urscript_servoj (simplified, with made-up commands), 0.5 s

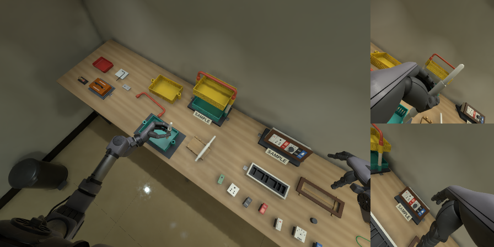R joints -4 57 111 46 -63 20, 482 -484 324, 0 0 -100, 100 0 0, 96, tips 15 -12 123, 26 105 124, 5 106 125, -16 106 122, -40 102 103. L joints -13 22 98 108 -34 -12, 449 192 213, 27 -94 -23, -96 -25 -10, 12, tips 15 -33 124, 22 -61 125, 5 -59 125, -12 -58 122, -30 -57 109. Torso joints 646. Base. Head 20 66. Camera 216 20 936, 38 14 -91, 34 -94 0
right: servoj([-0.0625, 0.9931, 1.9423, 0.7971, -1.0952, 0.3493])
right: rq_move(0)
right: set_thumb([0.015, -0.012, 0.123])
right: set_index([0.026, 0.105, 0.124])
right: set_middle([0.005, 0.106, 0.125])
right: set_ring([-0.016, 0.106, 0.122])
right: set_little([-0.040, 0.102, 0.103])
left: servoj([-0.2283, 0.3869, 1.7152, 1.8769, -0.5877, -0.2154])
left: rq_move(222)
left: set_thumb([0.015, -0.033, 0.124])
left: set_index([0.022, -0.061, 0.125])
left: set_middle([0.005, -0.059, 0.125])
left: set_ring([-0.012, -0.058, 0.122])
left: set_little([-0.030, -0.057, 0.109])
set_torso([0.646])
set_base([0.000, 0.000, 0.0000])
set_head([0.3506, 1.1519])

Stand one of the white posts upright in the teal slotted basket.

right: servoj([-0.0632, 0.9941, 1.9422, 0.7980, -1.0942, 0.3496])
left: servoj([-0.1530, 0.3248, 1.3955, 2.3813, -0.7380, -0.6981])
left: rq_move(255)
left: set_thumb([0.015, -0.043, 0.121])
left: set_index([0.022, -0.056, 0.123])
left: set_middle([0.005, -0.058, 0.124])
left: set_ring([-0.012, -0.056, 0.121])
set_base([0.000, 0.000, -0.0001])
